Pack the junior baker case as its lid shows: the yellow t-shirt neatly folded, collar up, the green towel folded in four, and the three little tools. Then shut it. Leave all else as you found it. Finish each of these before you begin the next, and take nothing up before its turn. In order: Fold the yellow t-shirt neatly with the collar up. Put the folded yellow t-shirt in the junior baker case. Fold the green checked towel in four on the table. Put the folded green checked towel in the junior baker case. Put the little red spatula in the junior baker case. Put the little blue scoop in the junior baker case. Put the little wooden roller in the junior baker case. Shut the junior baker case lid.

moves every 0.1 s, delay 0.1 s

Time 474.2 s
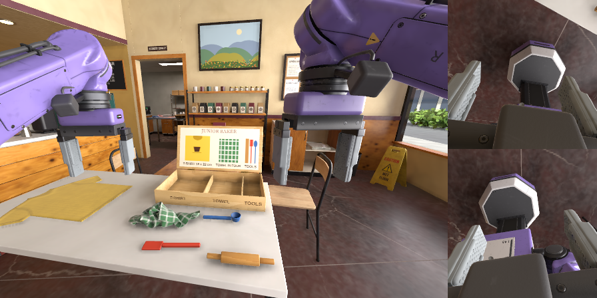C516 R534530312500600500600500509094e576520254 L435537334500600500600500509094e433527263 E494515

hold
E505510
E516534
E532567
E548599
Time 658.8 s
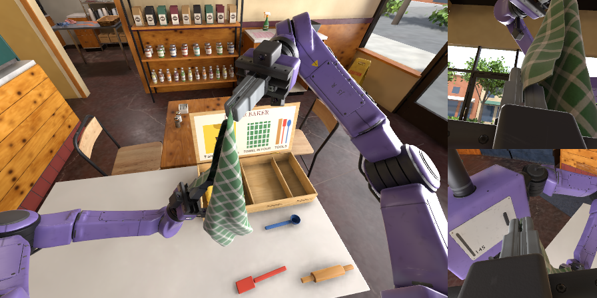C546 R501537304442524423420500560003e586570300 L488594314560423522534500406006e384597279 E500546

hold
hold
hold
hold
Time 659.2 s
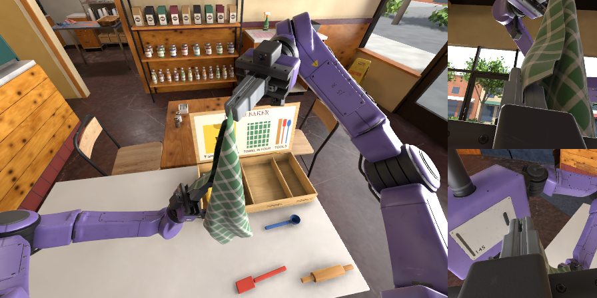C546 R501537304442524423420500560003e586570300 L488594314560423522534500406006e384597279 E500546

hold
L500500500
hold
hold
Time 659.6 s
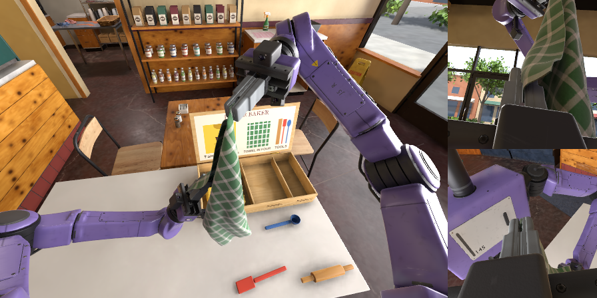C546 R501537304442524423420500560003e586570300 L488594314560423522534500406006e384597280 E500546

hold
hold
hold
hold
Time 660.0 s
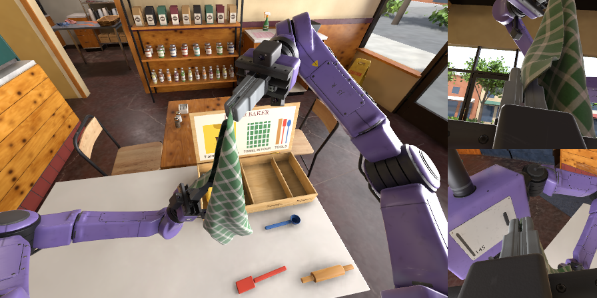C546 R501537304442524423420500560003e586570300 L488594314560423522534500406006e384597279 E500546

hold
hold
hold
hold
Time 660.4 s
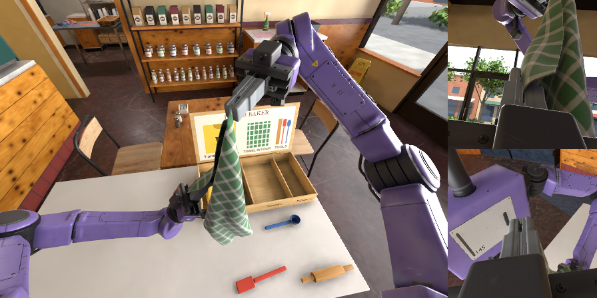C546 R501537304442524423420500560003e586570300 L488594314560423522534500406006e384597280 E500546

hold
hold
hold
hold
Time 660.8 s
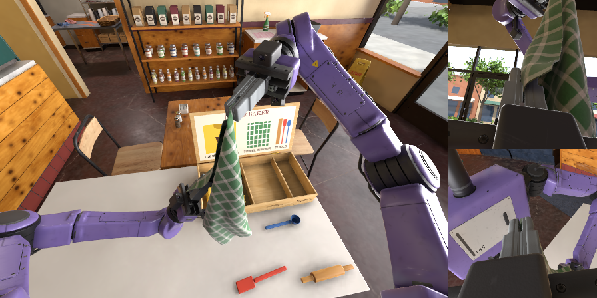C546 R501537304442524423420500560003e586570300 L488594314560423522534500406006e384597279 E500546

hold
hold
hold
hold
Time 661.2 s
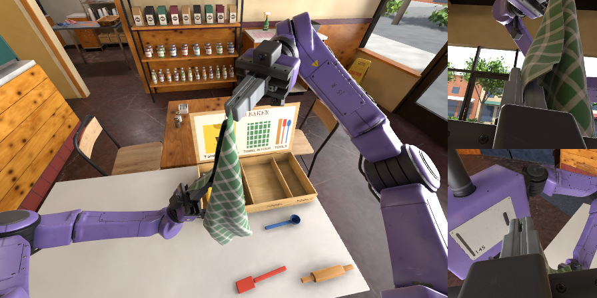C546 R501537304442524423420500560003e586570300 L488594314560423522534500406006e384597279 E500546

hold
hold
hold
hold
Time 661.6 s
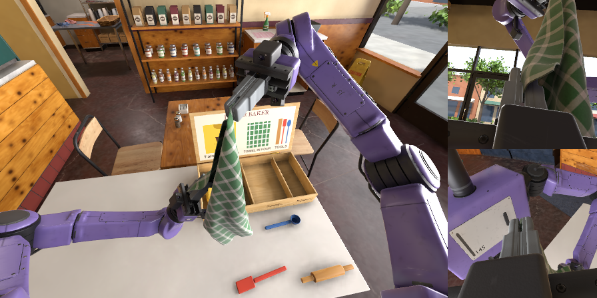C546 R501537304442524423420500560003e586570300 L488594314560423522534500406006e384597280 E500546

hold
hold
hold
hold
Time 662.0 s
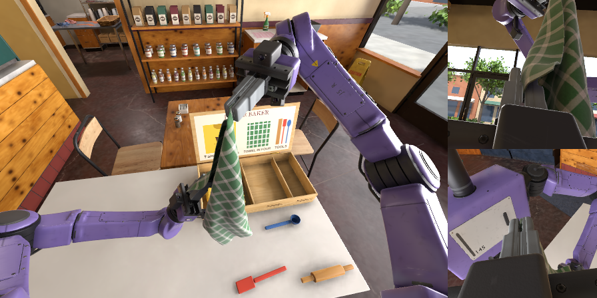C546 R501537304442524423420500560003e586570300 L488594314560423522534500406006e384597279 E500546

hold
hold
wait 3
R500503500502499498500 L497500501500501502500
R501506500505498496500 L494500502499501505500
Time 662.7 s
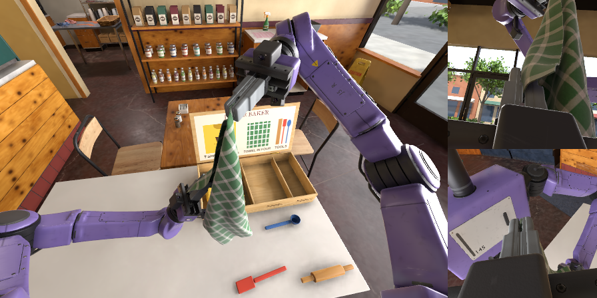C546 R501537304442525423420500560003e586569300 L488594314560423522534500406006e384596279 E500546

R501510500509497494500 L489500503498502509500
R501513500512497493500 L486500503497503511500
R501516500514496491500 L483500504496505513500
R501517501515496490500 L483500504496505514500
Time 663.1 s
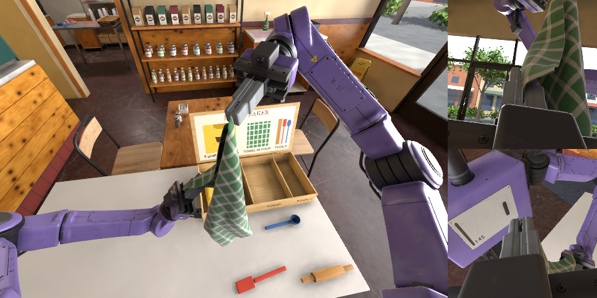C546 R502541304446537424418499557003e585565300 L485594315569431522531501405006e378590274 E500546

R502516501516496490500 L483499504496505514500
R502516501516496490500 L483500504496505514500
R502515501516495490500 L484500503496505515500
R502514501516495490500e493485499 L485500501496504515500
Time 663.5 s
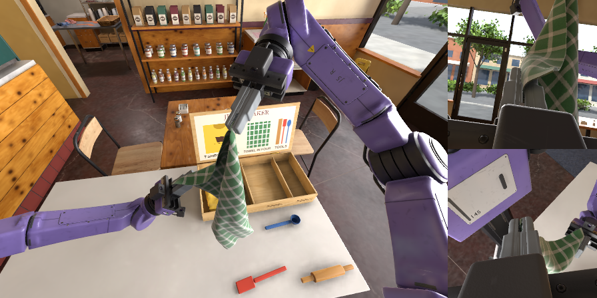C546 R502547304456557431415499553003e583559299 L478594317581446521525501403006e371582265 E500546

R502513501515493492500e491487500 L486499500496504513500
R502512500515491494500 L487499499497504511500
R502511501514488496500 L487499499498504510500
R502511501513487497500e495482496 L488499499499503510500
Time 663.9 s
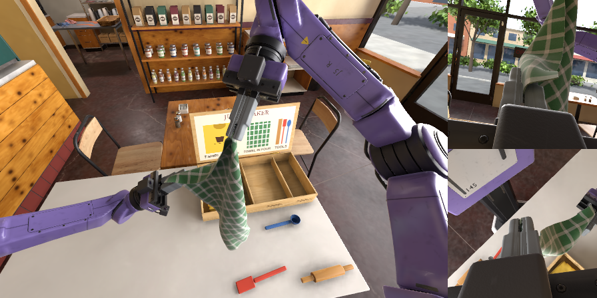C546 R503551304468573440410498545003e580555299 L473594317590460518520500402006e367578256 E500546

R501510501513486498500e495480495 L488499498499502509500
R501510501513485498500e496480494 L487498498499502509500
R501509501513485498500e496483494 L487497498499502509500
R501509501513486498500e497484494 L488497498499502509500
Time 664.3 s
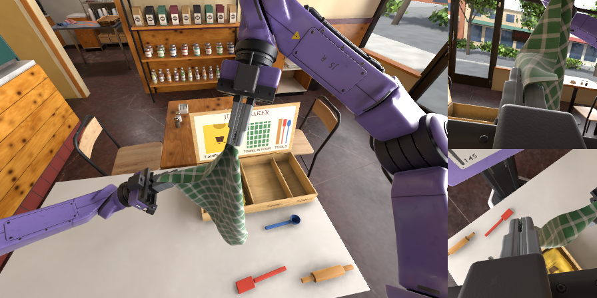C546 R503555305481583448404495527003e578548297 L469594316594471516517501402006e365577249 E500546

R502509501513486499500e499486494 L489497498499503508500
R502508501513486499500e498487495 L489497498498503508500
R502508501513486498500e498488495 L489497499498503509500
R501508501513486498500e498489495 L490496499499502509500
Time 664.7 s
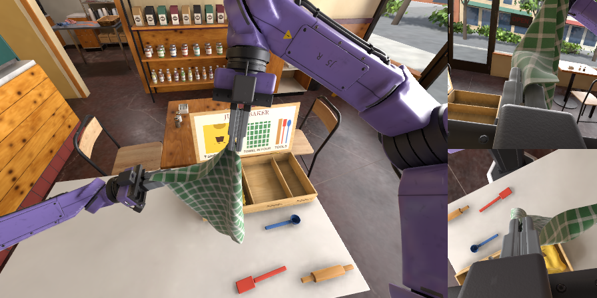C546 R504558305491591459401494509003e578543295 L464593316597482514514501401006e364577243 E500546

R501508501513486498500e499490495 L490496498499502509500
R501507501513485498500e500493496 L490496498499502509500
R502507501513485498500e501493496 L491496498499503509500
R502507501513486499500e502494496 L492496499499502509500
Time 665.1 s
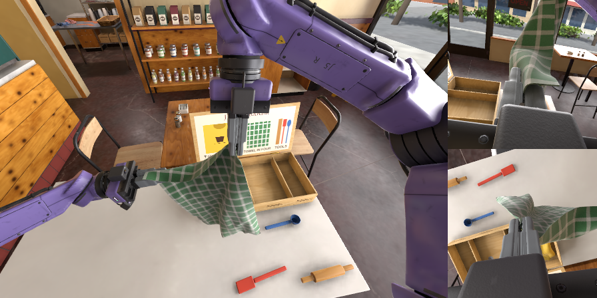C546 R504561306500596473401497490003e577540294 L461591315599493511511501401006e364577238 E500546

R502507502513486499500e503495496 L493496499499502509500
R502507502513486499500e503496497 L494496499498502508500
R502507502513485498500e503496497 L495495499499503508500
R501508502511485499500e504498498 L495496499499503508500
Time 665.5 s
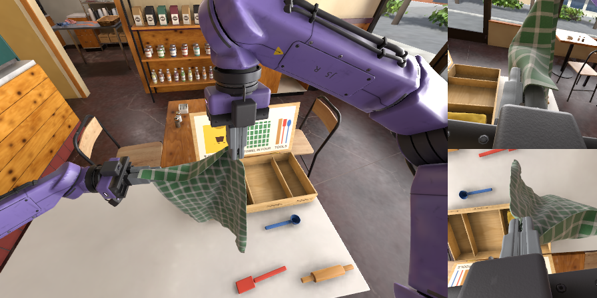C546 R505564306505599490404502472003e579539293 L458590315600504509509500400006e364577237 E500546

R502508502510484499500 L496496499499502509500
R502508502508483500500e505505501 L496496500499501509500
R502507502507482500500e506507502 L497495499500501508500
R502507502506482500500e506509503 L496495499500501508500
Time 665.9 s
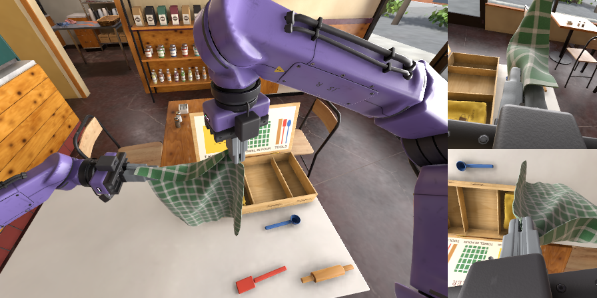C546 R505567307506600503412507454003e580540293 L456588315599515506506500400006e364577237 E500546

R503507502506482500500e506512504 L496495499500501508500
R503508502506482500500e507512504 L496495499500501508500
R503508502507482500500e508510502 L497495498500502508500
R503507502507482500500 L498494498499502508500
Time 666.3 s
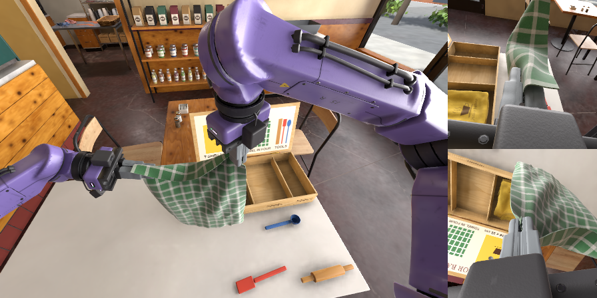C546 R506570308505599512424511436003e583544294 L455587314597524505505501400006e364576237 E500546

R503507502506482500500 L498494497499502508500
R503506503506482500500 L498494497500501507500
R503507503506482500500 L498494497500501507500
R503507503507482500500e509515502 L498494498500501508500
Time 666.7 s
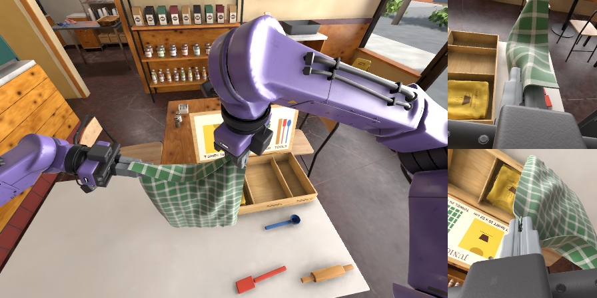C546 R507572309501598521441517421003e585550296 L454585313594533503503501400006e364575238 E500546

R503507503507482500500e509514501 L498493498500502508500
R503507503507482500500e510515501 L499493497499502508500
R503507502506482500500e510516501 L499493497499502508500
R503507503506482500500e510518501 L500493497500501508500
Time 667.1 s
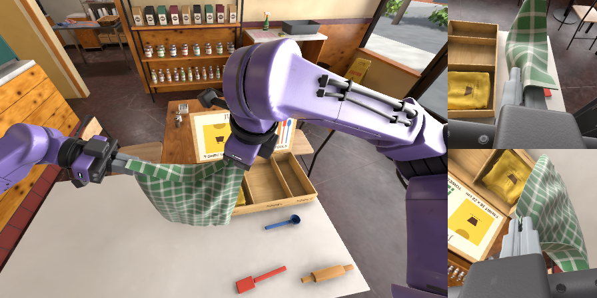C546 R508575310495596529460524412003e589555296 L453582312591543501501500400006e364574240 E500546

R503506503506483500500 L500493498500501507500
R503506503506484500500 L500493498500501507500
R503505502505487500500e508514499 L500494498500502506500
R502504501504490499500e507507498 L500496498500501504500
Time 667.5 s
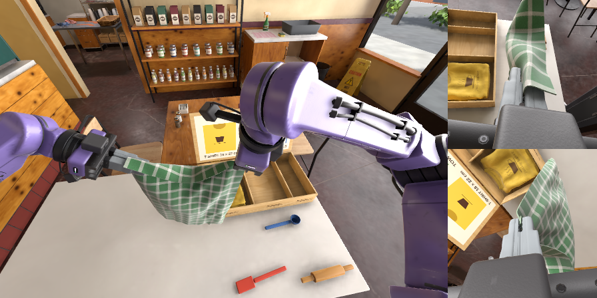C546 R509577311489593534479531407003e592562296 L453580312586551500500500400006e364572242 E500546

R501501501502494499500e505501498 L500498499
L500499499
hold
R500500500
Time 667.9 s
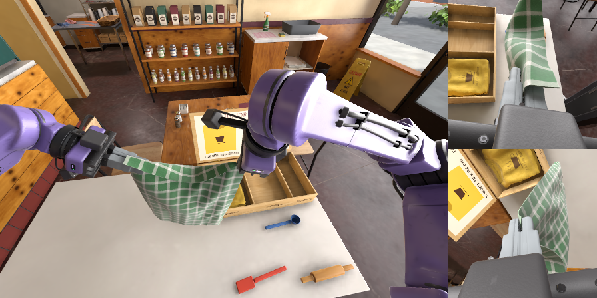C546 R509578311487593535486534407003e593562296 L453579311585553499499500400006e364572242 E500546

hold
hold
hold
hold
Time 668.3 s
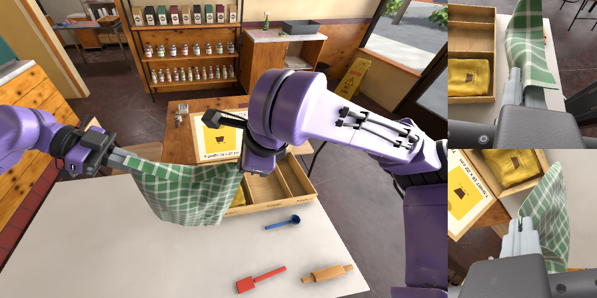C546 R510578311487593535486533407003e593562296 L453579311585553499499500400006e364572242 E500546

hold
hold
hold
hold
hold
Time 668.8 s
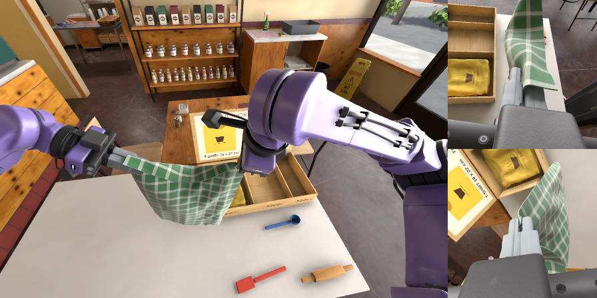C546 R510578311487593535486533407003e593562296 L453579311585553499499500400006e364572242 E500546

hold
hold
hold
hold
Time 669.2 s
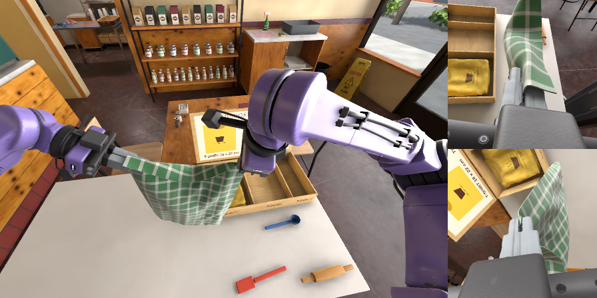C546 R510578311487593535486533407003e593562296 L453579311585553499499500400006e364572242 E500546

hold
hold
hold
hold
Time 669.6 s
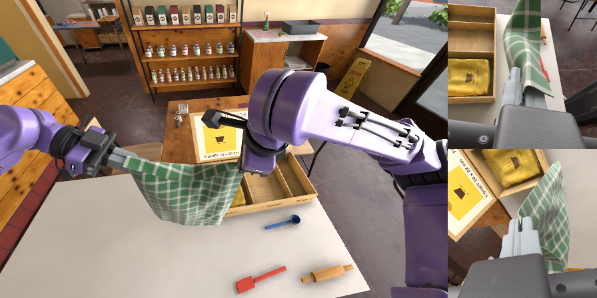C546 R510578311487593535486533407003e593562296 L453579311585553499499500400006e364572242 E500546

hold
hold
hold
hold
hold
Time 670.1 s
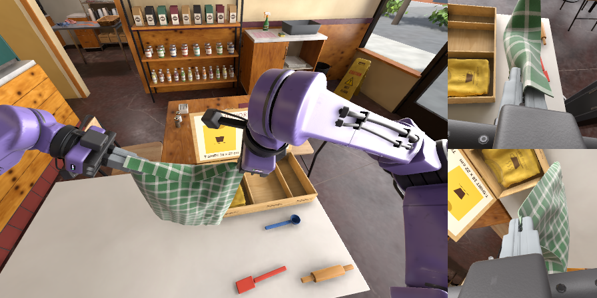C546 R510578311487593535486533407003e593562296 L453579311585553499499500400006e364572242 E500546

hold
hold
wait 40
B500500507
B500500520
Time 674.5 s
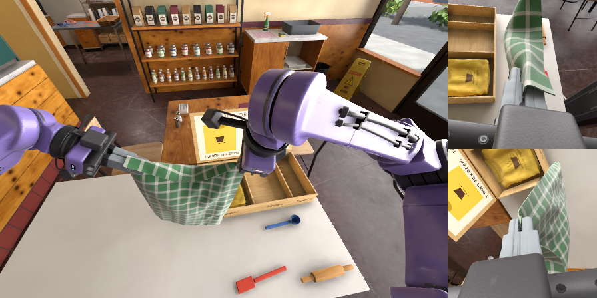C546 R510578311487593535486533407003e592562296 L453579311585553499499500400006e364572242 E500546

B500500536
R498500499 L497500499 B500500550
B500500561
B500500569
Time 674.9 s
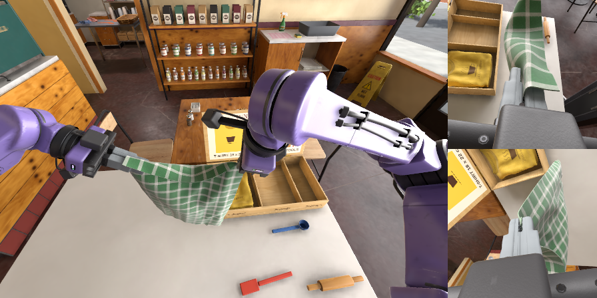C546 R509578311487593535485533407003e590562298 L453579311585553499499500400006e363572239 E500546

B500500573
R500500500 L500499499 B500500573
B500500568
B500500561
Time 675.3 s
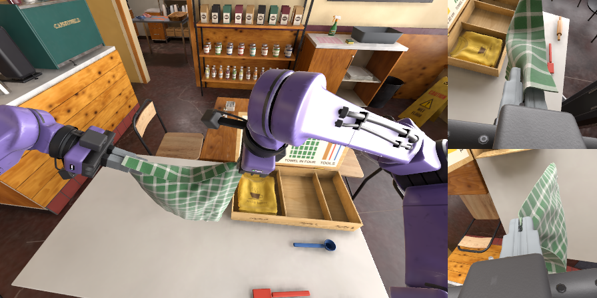C546 R509578311487593535486533407003e591562298 L453579311585553499499500400006e363572239 E500546

L501500500 B500500551
B500500539
B500500524
R502499500
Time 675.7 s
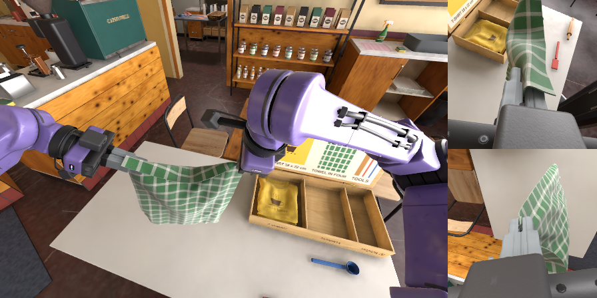C546 R509578311487593535486533407003e592562297 L453579311585553499499500400006e364572241 E500546

R503500500 L503500501
R503500500500500501500
hold
hold
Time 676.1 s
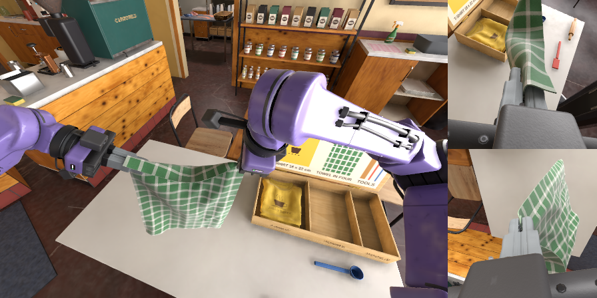C546 R510578311487593535485533407003e593563296 L453579311585553499499500400006e364572242 E500546

hold
hold
hold
E500503
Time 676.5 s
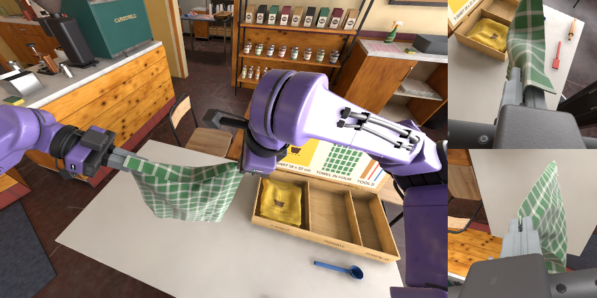C546 R510578311486593535485533407003e593563296 L453579311585553499499500400006e364572242 E500546

E500519
E500541
E500557
E500554
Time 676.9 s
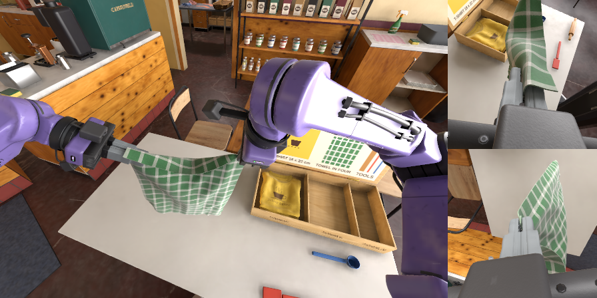C552 R510576313486593535485533407003e593561297 L453577313585553499499500400006e364570244 E500551

hold
hold
hold
hold
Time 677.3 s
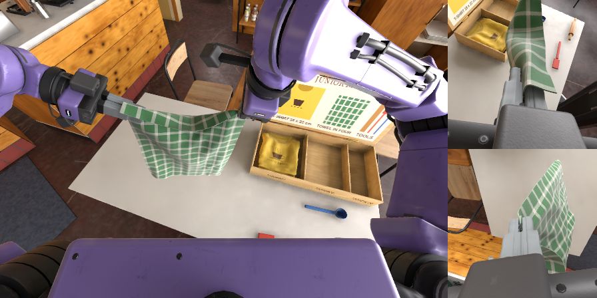C561 R510573315486593535486533407003e593558300 L453574315585553500499500400006e364567246 E500560

hold
hold
hold
hold
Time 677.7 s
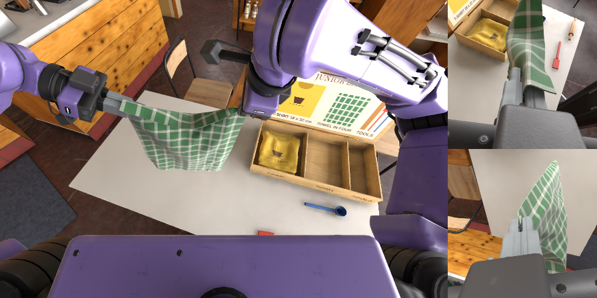C561 R510573315486593535486533407003e593558300 L453574315585553500499500400006e364567246 E500560

hold
hold
hold
hold
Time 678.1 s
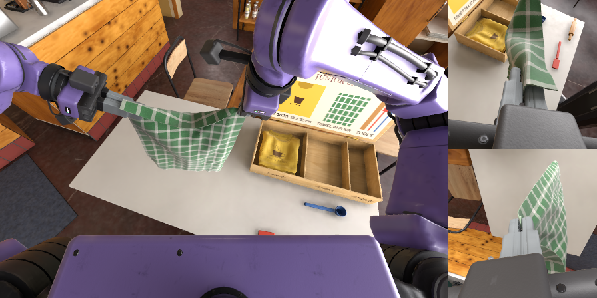C561 R510573315486593535486533407003e593558300 L453574315585553500499500400006e364567246 E500560

hold
hold
hold
hold
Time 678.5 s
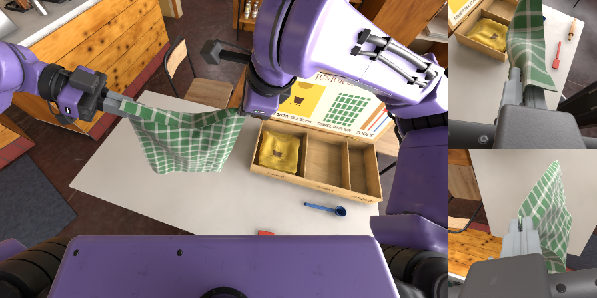C561 R510573315486593535486533407003e593558300 L453574315585553500499500400006e364567246 E500560

hold
hold
hold
hold
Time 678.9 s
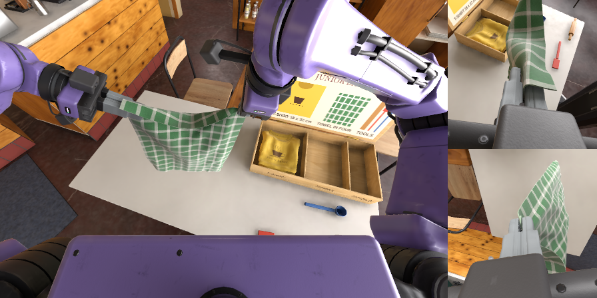C561 R510573315486593535486533407003e593558300 L453574315585553500499500400006e364567246 E500560

hold
hold
hold
hold
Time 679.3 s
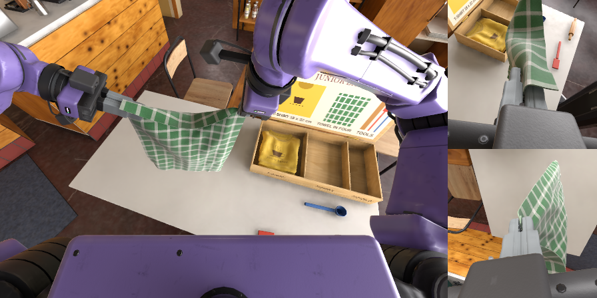C561 R510573315486593535486533407003e593558300 L453574315585553500499500400006e364567246 E500560

hold
hold
hold
hold
